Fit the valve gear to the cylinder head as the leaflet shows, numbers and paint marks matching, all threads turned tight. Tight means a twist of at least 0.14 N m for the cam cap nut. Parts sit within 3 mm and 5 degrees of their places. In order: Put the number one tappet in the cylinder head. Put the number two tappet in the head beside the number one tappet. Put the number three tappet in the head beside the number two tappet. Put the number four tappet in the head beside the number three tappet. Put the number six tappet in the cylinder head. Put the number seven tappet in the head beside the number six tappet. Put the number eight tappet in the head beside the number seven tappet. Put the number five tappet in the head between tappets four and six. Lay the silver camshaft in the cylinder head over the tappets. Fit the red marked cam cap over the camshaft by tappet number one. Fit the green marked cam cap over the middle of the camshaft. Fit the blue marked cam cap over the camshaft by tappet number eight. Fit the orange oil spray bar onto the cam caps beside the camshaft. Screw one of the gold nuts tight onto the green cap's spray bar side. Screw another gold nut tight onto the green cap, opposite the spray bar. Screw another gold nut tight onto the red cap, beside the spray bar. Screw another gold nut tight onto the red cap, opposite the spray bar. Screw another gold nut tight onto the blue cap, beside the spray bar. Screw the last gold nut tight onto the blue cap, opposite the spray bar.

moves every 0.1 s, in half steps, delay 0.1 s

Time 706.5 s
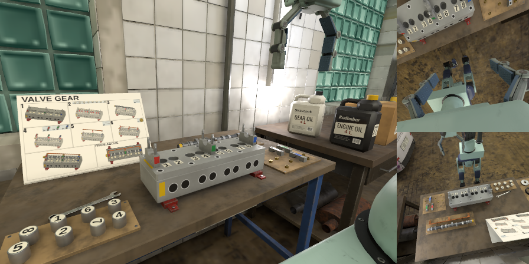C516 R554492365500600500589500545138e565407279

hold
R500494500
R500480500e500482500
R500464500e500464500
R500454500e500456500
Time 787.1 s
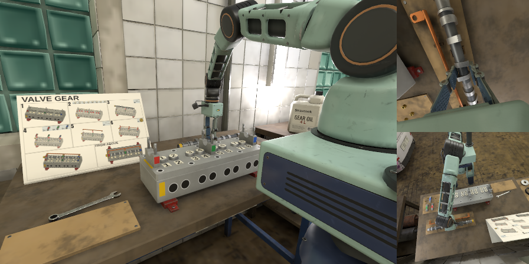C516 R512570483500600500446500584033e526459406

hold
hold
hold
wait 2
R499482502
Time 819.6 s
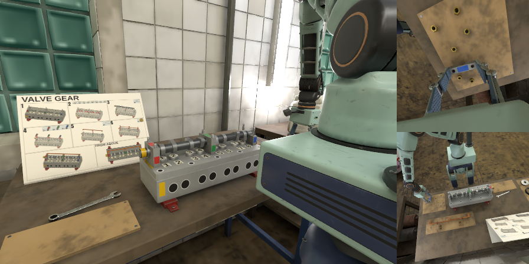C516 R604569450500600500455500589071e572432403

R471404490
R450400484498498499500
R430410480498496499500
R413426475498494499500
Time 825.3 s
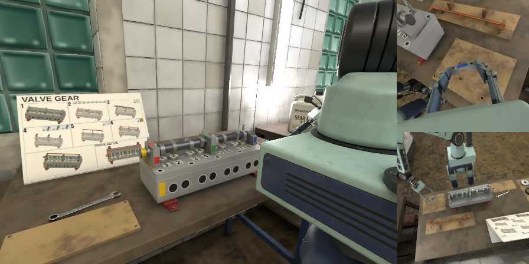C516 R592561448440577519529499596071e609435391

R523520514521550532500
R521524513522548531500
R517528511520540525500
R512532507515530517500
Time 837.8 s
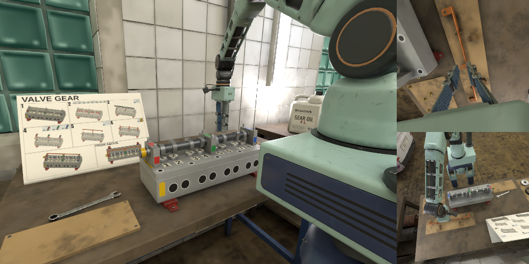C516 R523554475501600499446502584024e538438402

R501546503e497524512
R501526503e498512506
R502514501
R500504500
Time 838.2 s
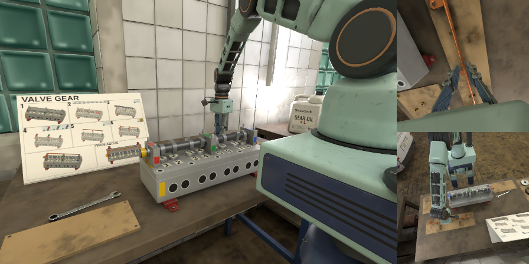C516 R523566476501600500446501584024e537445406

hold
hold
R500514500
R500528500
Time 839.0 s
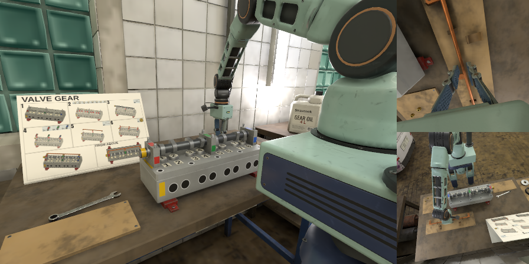C516 R522571476500600500446500584024e537448407

R500504500
R500500500499500502476
hold
R500500500500500500500
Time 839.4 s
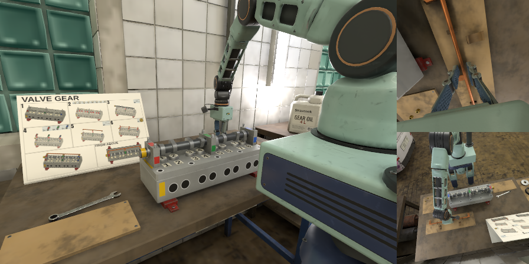C516 R523573476500600500446500584023e537449408

hold
hold
hold
R500498500
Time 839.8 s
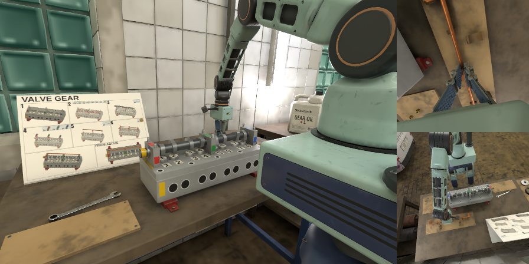C516 R523573476500600500446500584009e537449408

R500484500
R500468500
R500458500
R501454498
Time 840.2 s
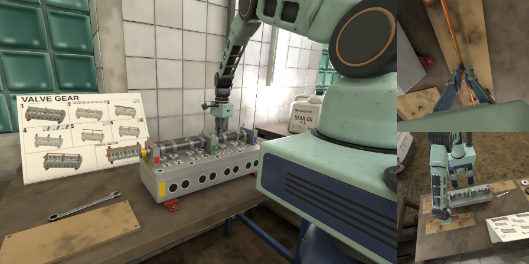C516 R523570476500600500446500584009e538447407

R502442494
R506428492
R506412490
R508402486
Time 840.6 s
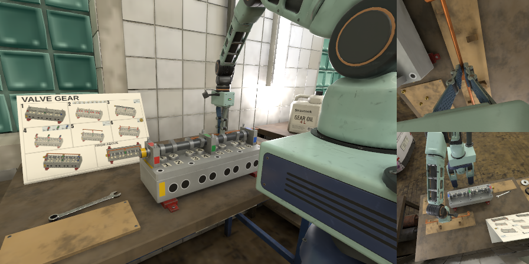C516 R523555475500600500446500584009e539438403

R506400474e503438456
R503408460
R495428438
R491452416
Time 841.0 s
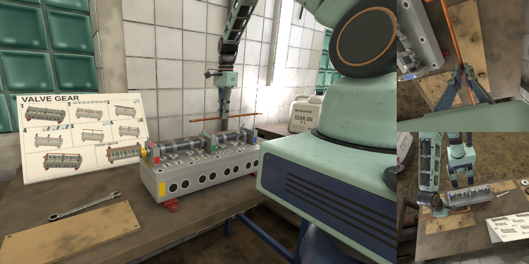C516 R524536470500600501446499584009e541424393

R484476403
R477492402
R468500405
R455500408
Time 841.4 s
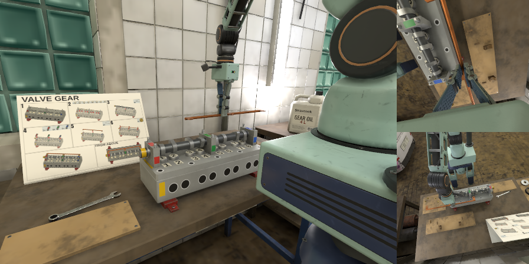C516 R520530447500600501446499584009e541411378

R442500414
R433500421
R427500425
R426500428
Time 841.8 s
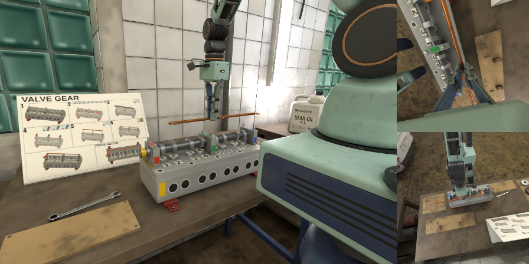C516 R507530429500600500446500584009e539405368

R433502438
R444506447
R464516466
R482524482e481508499
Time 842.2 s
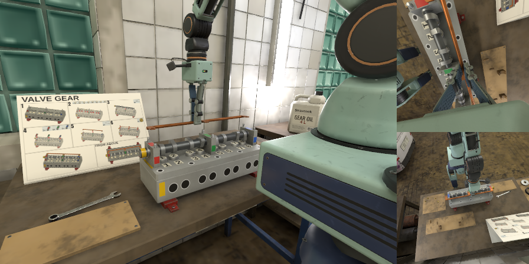C516 R494531416500600500446500584009e535404362

R493520495
R498510499
R500504500
hold
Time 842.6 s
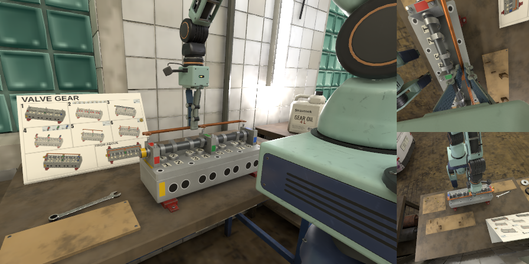C516 R492535415500600500446500584009e532406362

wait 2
R500502500
R500506500
R501510498
R501510498
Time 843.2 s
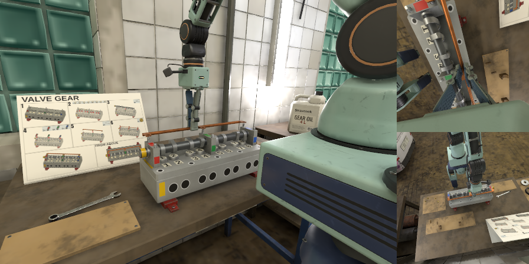C516 R492535415500600500446500584009e532406363

R500510500
R500510500
R500510500
R500510500502500501500
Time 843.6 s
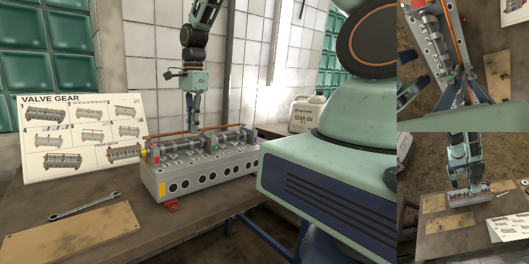C516 R492538414500600500446500584009e531407364

R500510500
hold
hold
R500500500500500500511
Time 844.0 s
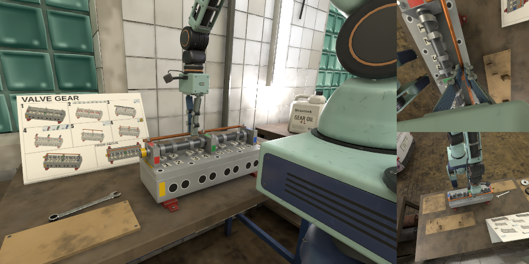C516 R492540414500600501446499584009e530407364

hold
hold
hold
hold
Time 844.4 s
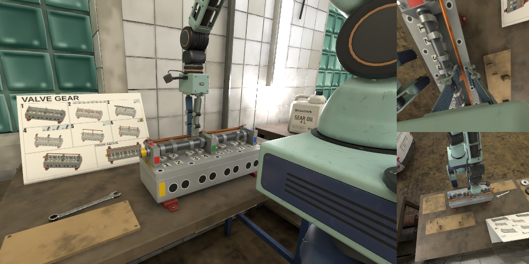C516 R492540414500600501446499584020e530407364

R502482501
R506460502
R536454513
R571462527500502500500
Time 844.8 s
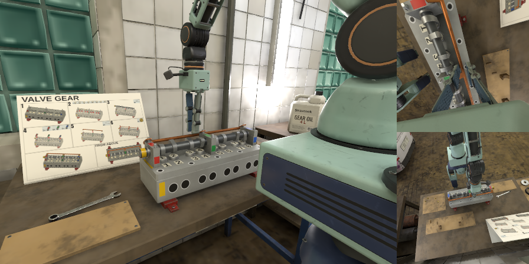C516 R493536415499600501446499584020e532406362

R597478538
R609492540498504499500
R611498541
R612500544498504499500
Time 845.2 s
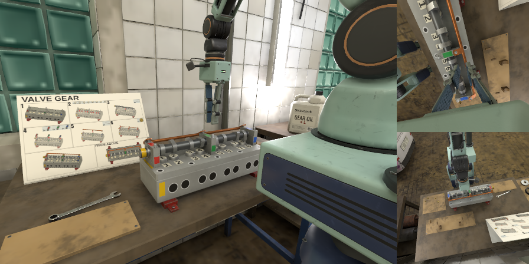C516 R509530421499600501447499585020e542402362

R612500544
R610502543501504498500
R611502541e526506521
R613506542501504498500e525508528
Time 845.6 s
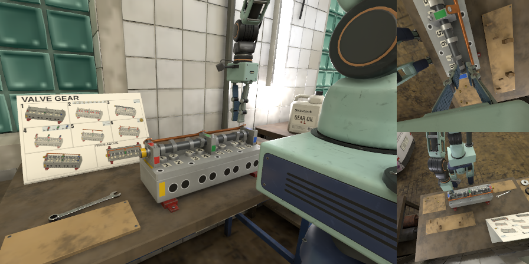C516 R536530431499600500450500586020e550402366

R610518543e527516539
R604534541501504498500e528524548
R595552537501504498500e528532557
R588568534e530540564
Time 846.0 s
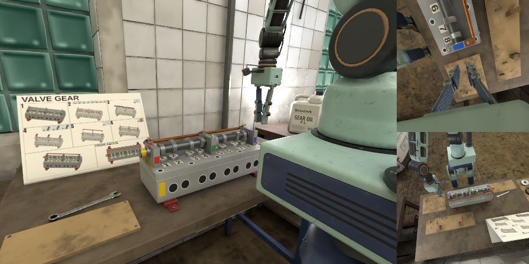C516 R560534440500600499452500588020e556406375

R577584529503504499500e530550569
R564596524
R541592517
R524584510
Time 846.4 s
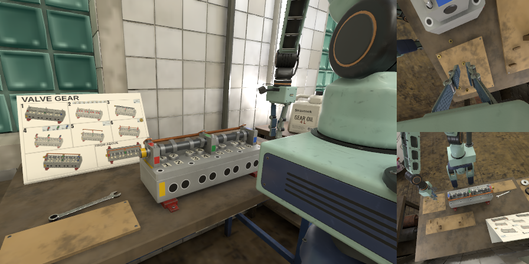C516 R577552447500600499454500589020e563416390

R509566504
R504546502
R499528502
R500514500
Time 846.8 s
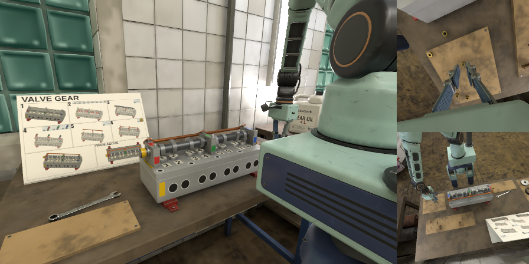C516 R581567448500600500454500589020e567425398

R500506500500502500500
hold
R500500500
hold
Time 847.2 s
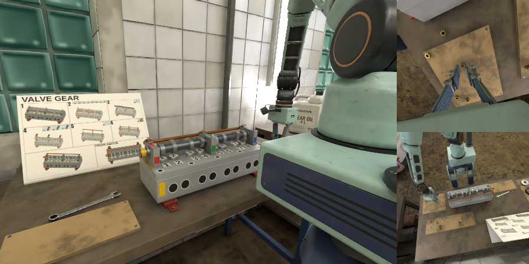C516 R581569448500600500455500589020e567427399

hold
R500510500500502500500
R500520500500504500500
R500522500500504500500
R500518500
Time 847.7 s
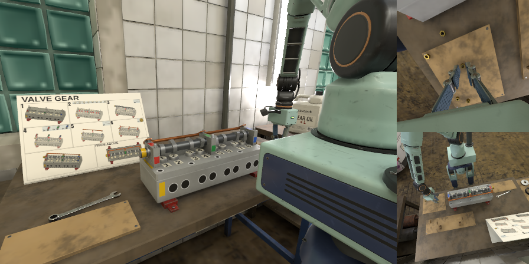C516 R581571448500600500456500590020e567428400

R501512498
R500508500500500500488
hold
hold
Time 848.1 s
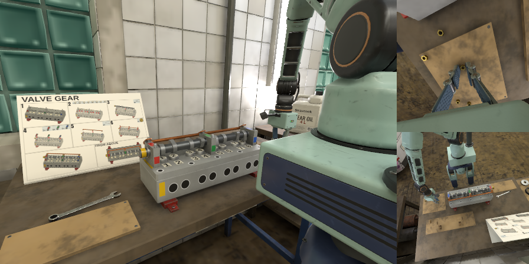C516 R581574448500600500457500590020e568430402

hold
R500498500
R500480500
R500454500
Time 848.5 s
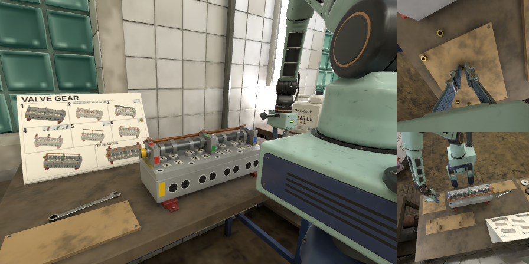C516 R581574448500600500457500590013e567430402

R494422498500498500500e481452462
R490398494498494499500
R472388489498486499500
R454392479498476499500
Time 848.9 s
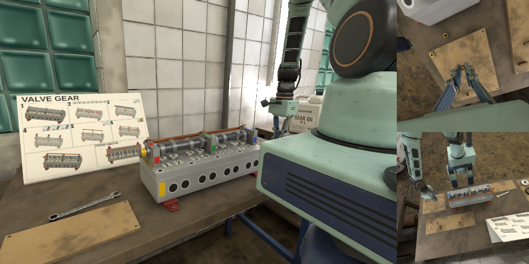C516 R579558448500600501455499589013e565420393

R432404470498466499500
R416418461497458501500
R403436456497454501500
R395452455497452501500
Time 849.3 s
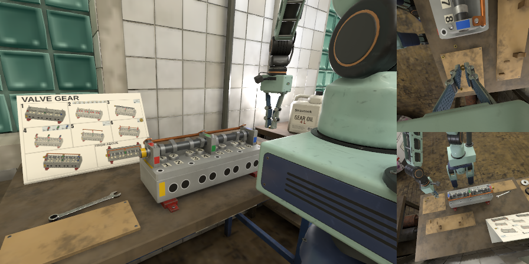C516 R566537442500600501435500576013e560407377

R390474453498452499500
R386490451500452500500
R387498449499454502500
R387498449497454501500
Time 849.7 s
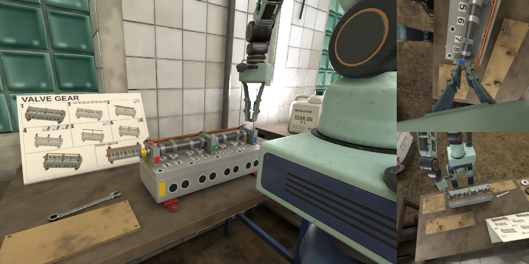C516 R546530433501600500415501552013e555401366

R386500451499454502500e466498482
R386500451499456502500
R395500455499460502500
R410500461500464500500
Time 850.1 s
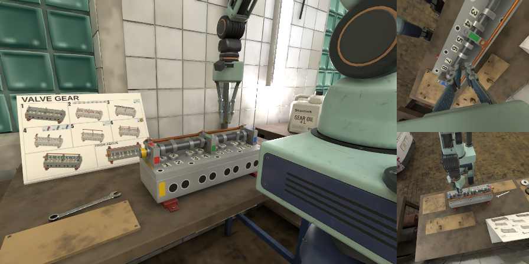C516 R521530422500600500402500520013e548401362

R432504470499472502500
R454510479499482502500
R478512491499492502500
R491510496
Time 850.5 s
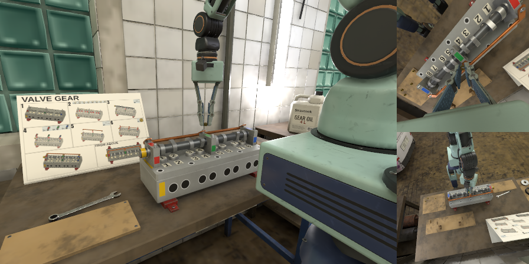C516 R502531413500600500400500494013e543402362

hold
hold
hold
R501502503
R500506500
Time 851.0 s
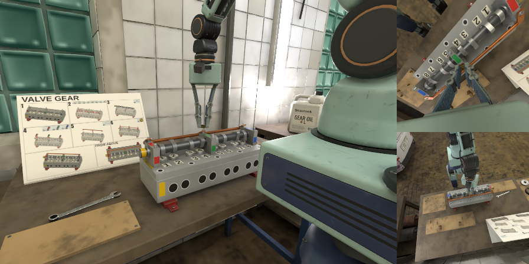C516 R501532413500600500400500493013e543402363

R500510500
R500512500
R500512500
R500512500
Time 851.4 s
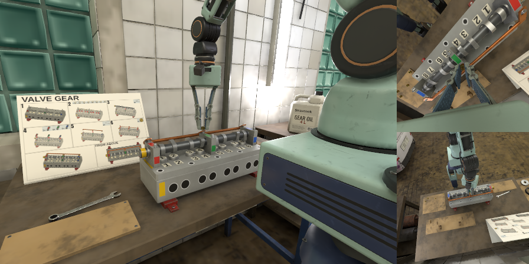C516 R501534413500600500400500494013e542403364

R500510500
R500500500
hold
hold
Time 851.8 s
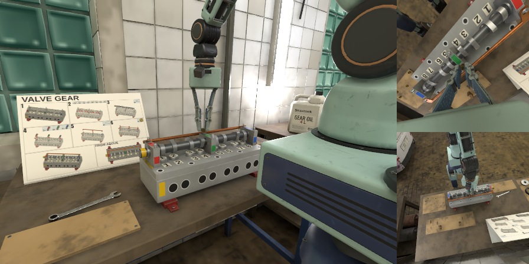C516 R501535413500600500400500494013e542403365

hold
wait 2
R500500500500548500500
R500500500500596500500
R500500500500614500500
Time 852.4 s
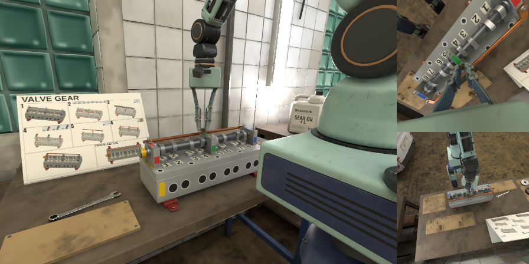C516 R501535413500600500400500507013e541403364

R500500500500614500500
R500500500500616500500
R500500500500614500500
R500500500498614499500e473502482
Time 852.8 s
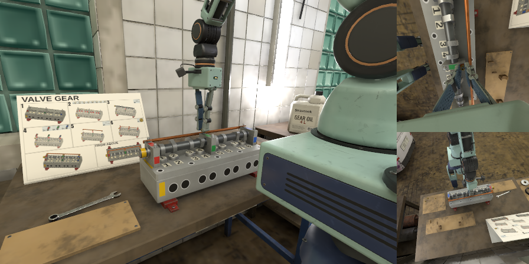C516 R501535413500600500441500581013e537403361

R500500500498616499500
R500502500501616498500
R500502500501616498500
R500502500500616500500
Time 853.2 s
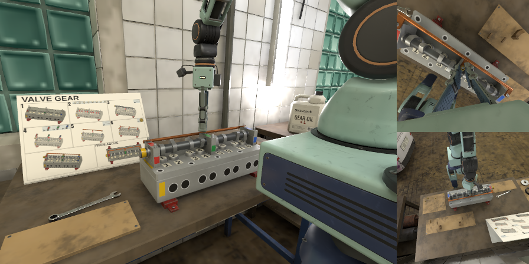C516 R501535413500600500513500599013e532404358

R500502500500616500500
R500502500500616500500
R500502500500614500500
R500502500500616500500e468510478
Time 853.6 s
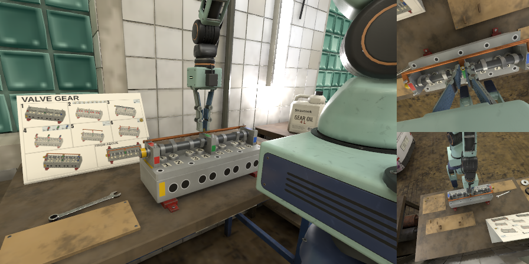C516 R501535413500600500590500545013e527405354

R500502500500616500500
R499502497500614500500
R501502498498616499500
R498502499498616499500
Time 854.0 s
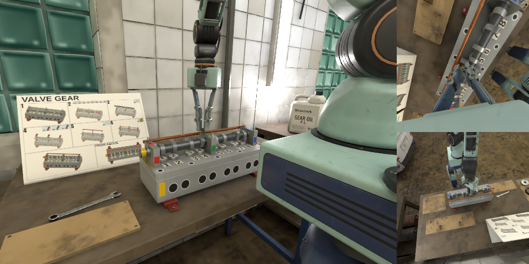C516 R501535413500600500592500460013e521407350

R498502499500614500500e460520475
R499502497501614498500
R498502499501616498500
R498502499500616500500
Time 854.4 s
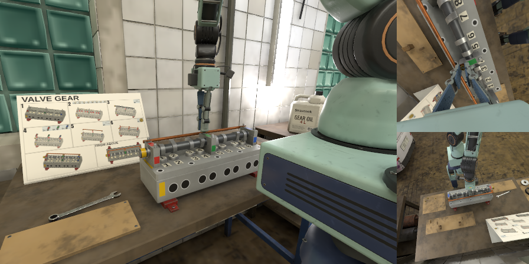C516 R501535413500600500529500404013e513411345

R498502499500608500510
R498502499500568500506
R500502500500524500500
hold
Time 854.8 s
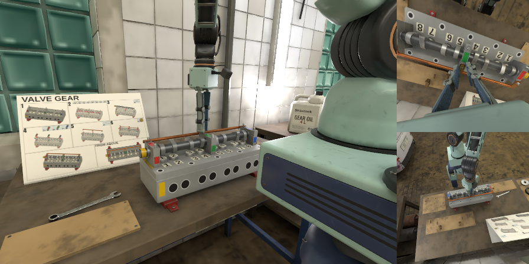C516 R501535413500600500458500409022e506415341

R502500501500492500500
R500500500500452500500
R500500500500408500500
R502498501500386500500e533478520
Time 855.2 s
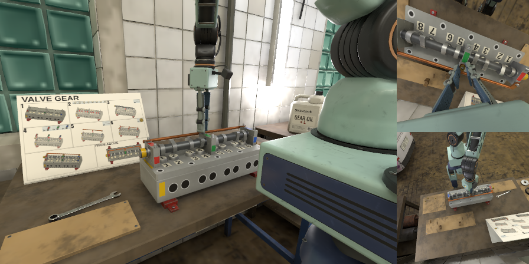C516 R501536413500600500470500405019e508414342

R500498500500384500500
R499500497500384500500
R500500500502386501500
R500500500500384500500
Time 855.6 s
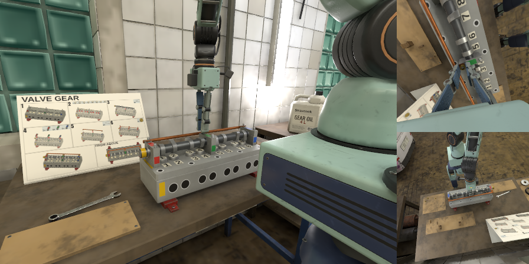C516 R501535413500600500553500415019e515409347

R500500500500384500500
R499500502500384500500
R502498501499386502500
R500498500499386502500
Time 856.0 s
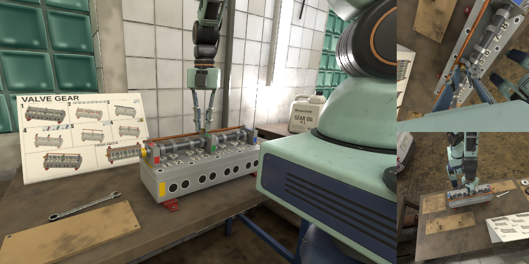C516 R501536413500600500599500486019e523406352

R500500500500384500500e523494514
R500500500500384500500
R500500500500384500500
R502500501500386500500
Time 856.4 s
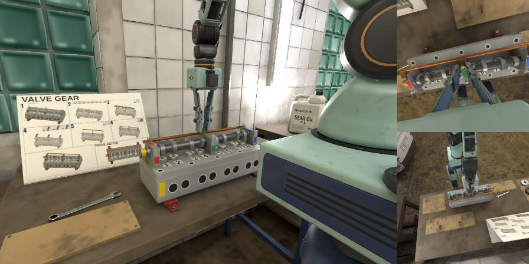C516 R501536413500600500574500567019e528405355

R501500498500384500500
R498500499500384500500
R500500500500384500500
R500500500500384500500
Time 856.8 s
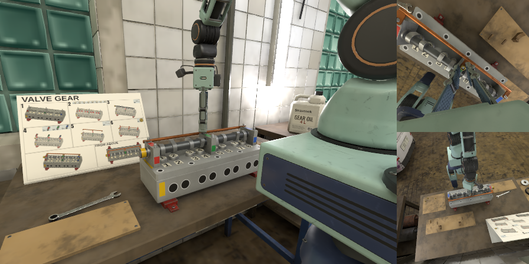C516 R501535413500600500508500600019e534404359

R500500500500386500500e517498511
R500500500499384502500
R500500500499384502500
R502498501500386500500
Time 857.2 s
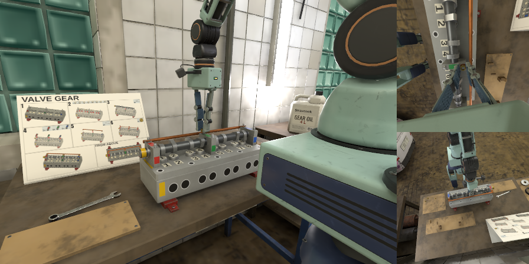C516 R501535413500600500421500562019e538403362

R500498500500394500489
R500500500500434500500
R500502500500476500500
hold
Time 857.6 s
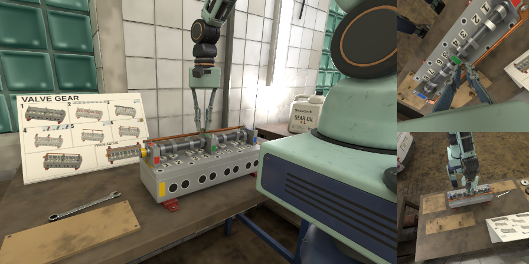C516 R501535413500600500400500495014e542403365

R500500500500508500500
R500500500500550500500
R500500500500592500500
R500500500500612500500e475498483
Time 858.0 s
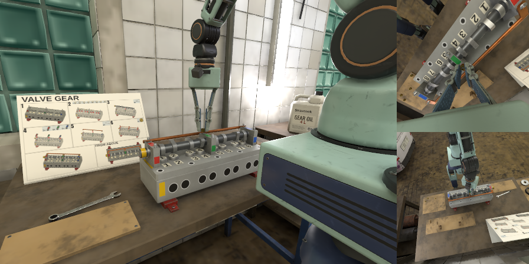C516 R501535413500600500400500509013e541403365

R500500500500616500500
R500500500500614500500
R500502500500614500500
R500502500500616500500
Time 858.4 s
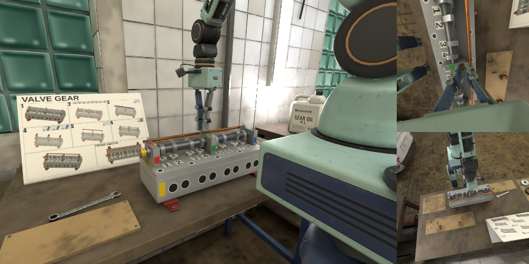C516 R501535413500600500433500574013e537403361

R500502500500616500500
R500502500498616499500
R500502500498616499500e471506482
R501502498498616499500
